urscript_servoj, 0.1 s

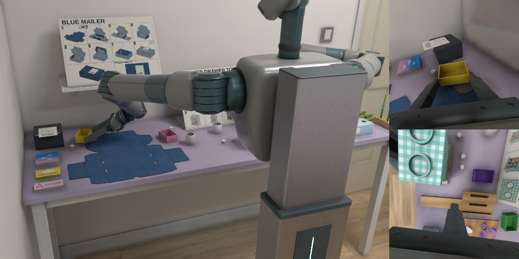R joints 83 56 -80 109 -93 95 -36, 569 -324 158, 0 0 -100, 100 -2 0, 0. L joints 82 37 -120 70 -141 85 -53, 751 559 35, 27 82 -50, 95 -31 0, 82. Torso joints 702. Base. Camera -929 627 762, 87 -30 -39, -32 -95 1
servoj([1.4465, 0.9695, -1.3966, 1.9104, -1.6164, 1.6574, -0.6213]) # right
rq_move(255) # right
servoj([1.4380, 0.6391, -2.0907, 1.2211, -2.4601, 1.4749, -0.9254]) # left
rq_move(93) # left
set_torso([0.702])
set_base([0.000, 0.000, 0.0000])

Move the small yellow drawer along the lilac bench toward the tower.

servoj([1.4578, 0.6858, -2.0987, 1.4478, -2.4730, 1.6157, -0.8162]) # left
rq_move(98) # left
set_base([0.000, 0.000, 0.0004])
